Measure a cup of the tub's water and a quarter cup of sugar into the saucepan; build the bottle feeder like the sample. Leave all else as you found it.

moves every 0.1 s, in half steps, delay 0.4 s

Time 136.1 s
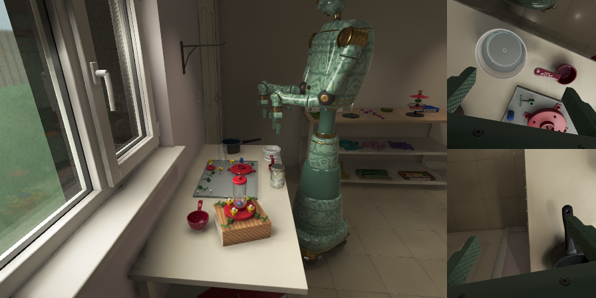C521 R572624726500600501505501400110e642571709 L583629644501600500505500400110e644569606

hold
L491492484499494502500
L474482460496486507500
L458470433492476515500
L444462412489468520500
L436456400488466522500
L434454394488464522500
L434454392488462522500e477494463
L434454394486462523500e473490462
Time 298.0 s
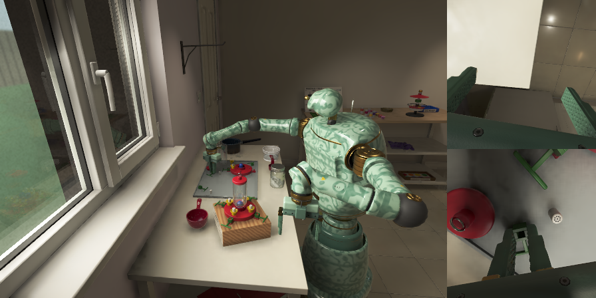C521 R479679598500600500578500437016e545611624 L563652421497599488597500476109e629610397

R537450433500468500500
R561456416500446500500
R578466424500430500500
R585476442499422498500
R587484461499420498500
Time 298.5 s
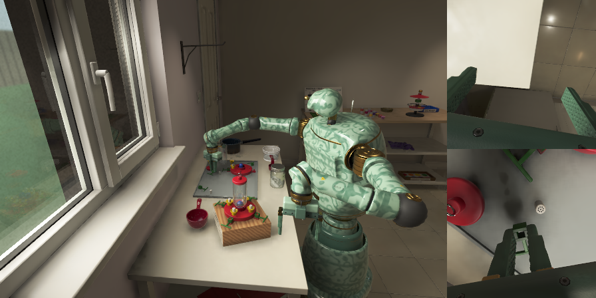C521 R481673592500600500582500442016e545608624 L563652421497599488597500476109e629610397

R588488475499420498500
R588492487499418498500
R587496498499418498500e523504537
R586498511500418500500e529504544
R586500523500418500500
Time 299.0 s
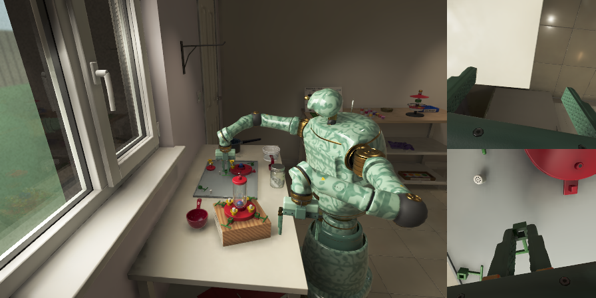C521 R502666575499600500600501506016e548603630 L563652421497599488597500476109e629610397

R585502536499420498500
R583506551501420498500
R581512573502422499500
R573518587500428500500
R552526587499448498500
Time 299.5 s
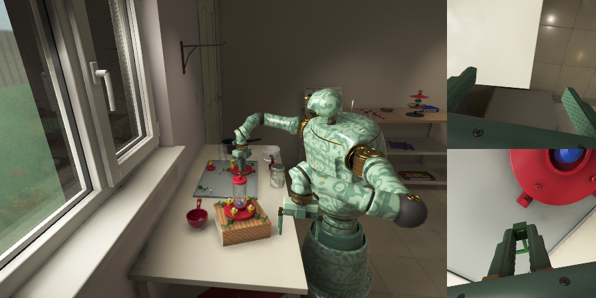C521 R522665576499600500574501567016e555605641 L563652421497599488597500476109e629610397

R529528573499470498500
R512520542502488499500
hold
hold
R501498502500500500500
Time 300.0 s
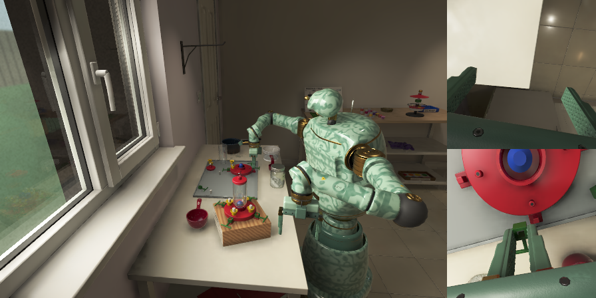C521 R542670597499600499516501599016e575610659 L563652421497599488597500476109e629610397

hold
hold
R499504498
R501510498500502500500
R502514499
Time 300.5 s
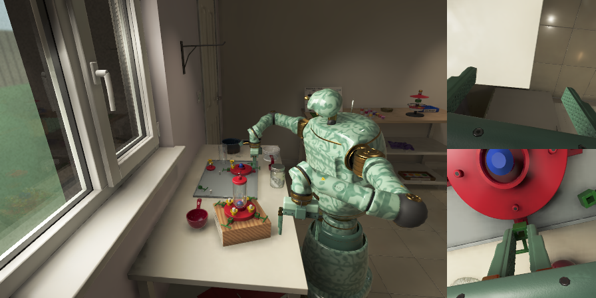C521 R543672600499600500513500599016e580611662 L563652421497599488597500476109e629610397

R502516499
R502522499
R500528500
R500532500
R501528502
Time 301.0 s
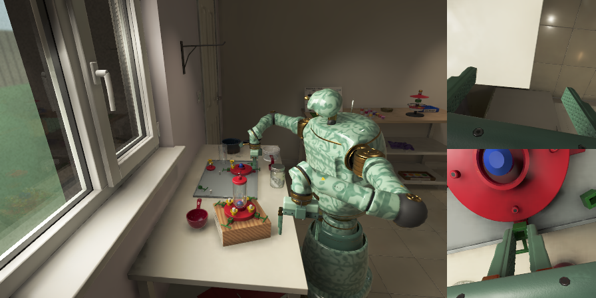C521 R543674600500600500514500599016e580612662 L563652421497599488597500476109e629610397

R502526501
R502524501
R502510501
R502494501
R502492499
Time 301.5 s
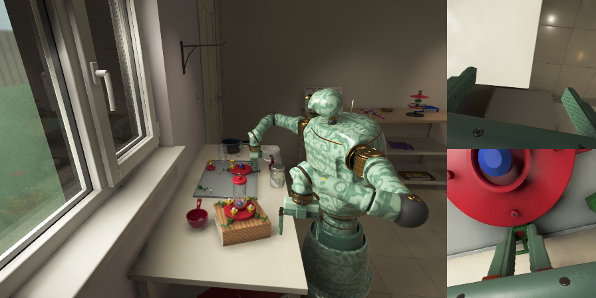C521 R543677600499600500514500599016e580612662 L564652421497599488597500476109e629610397

R502492499
hold
hold
R500500500
R500504500501500502512
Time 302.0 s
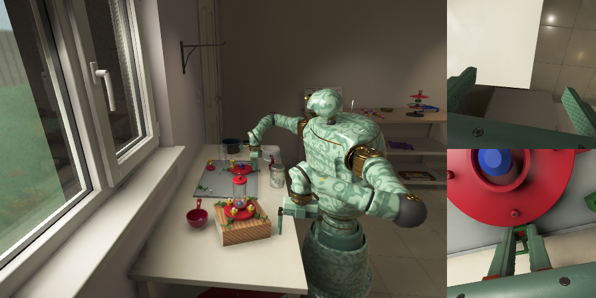C521 R543676600500600500514500599016e580612662 L563652421497599488597500476109e629610397

hold
hold
hold
R501496504
R501476518
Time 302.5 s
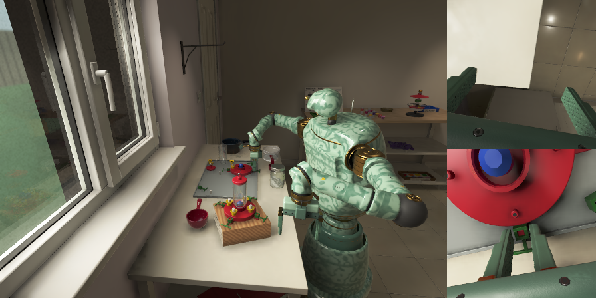C521 R543677600499600500514500599028e580612662 L563652421497599488597500476109e629610397

R498458536501502502500
R479460564500506508500
R454474586502510514517
R431486595504512515500
R416492593504512515500
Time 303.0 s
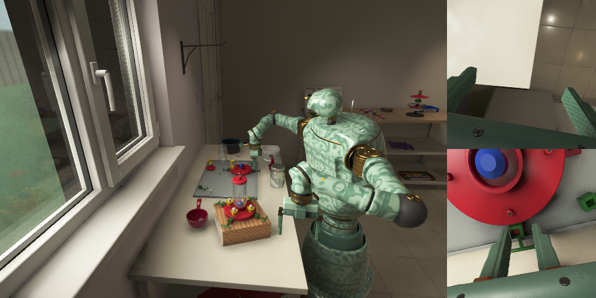C521 R543673603499600500514500599028e582612663 L563652421497599488597500476109e629610397

R405498583505512517500
R399504570505512517500
R405512546504510515500
R419518521503508512500e453500482
R452514506502504508500
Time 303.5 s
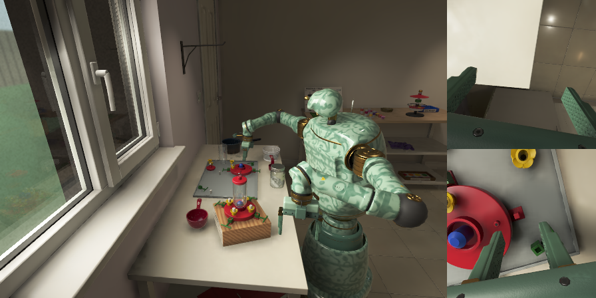C521 R529668623488599503522500597045e592610667 L563652421497599488597500476109e629610397

hold
R499500498
hold
hold
hold
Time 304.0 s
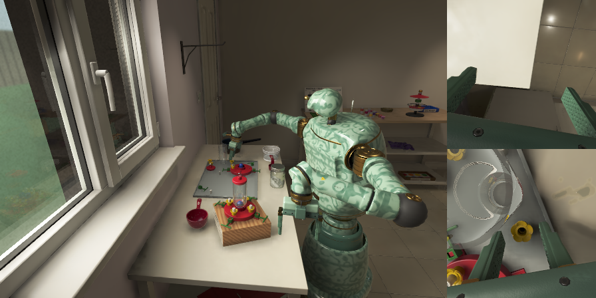C521 R508671634479597507530500595045e584611664 L563652421497599488597500476109e629610397

R500500500
R499502498
hold
hold
hold
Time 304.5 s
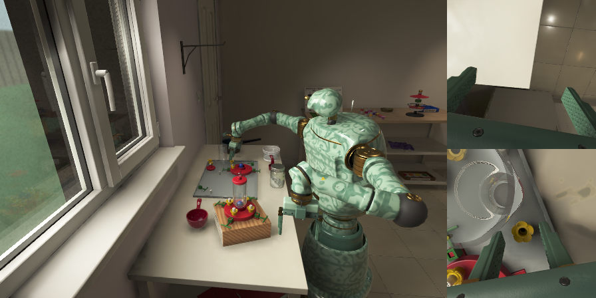C521 R508671634478597507530500595045e584611664 L563652421497599488597500476109e629610397

R504514499
R508528498
R506530498
R504524499
R502514499
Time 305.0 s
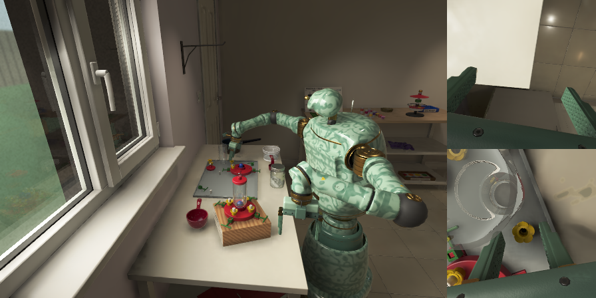C521 R508671634478597507530500595045e583611664 L563652421497599488597500476109e629610397

R500506500500500500477
hold
hold
hold
R502494499
